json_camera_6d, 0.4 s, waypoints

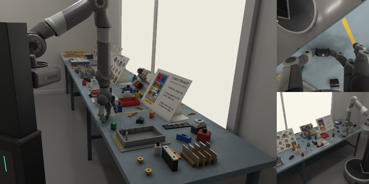R -204 158 1450, -1 94 35, 29 -33 90, 43, tips 0 -35 175, 30 102 173, 0 31 177, -30 102 173. Base. Camera 608, 3 -96 -29
{"arm": {"position": [-0.204, 0.158, 1.450], "rotation": [-0.958, -0.112, 0.265, 0.288, -0.333, 0.898], "gripper": 0.043, "thumb": [0.000, -0.035, 0.175], "index": [0.030, 0.102, 0.173], "middle": [0.000, 0.031, 0.177], "ring": [-0.030, 0.102, 0.173]}, "base": [0.000, 0.000, 0.000]}

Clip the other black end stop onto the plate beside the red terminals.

{"arm": {"position": [-0.206, 0.088, 1.446], "rotation": [-0.949, -0.119, 0.294, 0.317, -0.331, 0.889], "gripper": 0.028, "thumb": [0.000, -0.004, 0.164], "index": [0.030, 0.095, 0.176], "middle": [0.000, -0.012, 0.158], "ring": [-0.030, 0.097, 0.176]}, "base": [0.000, 0.000, 0.000]}
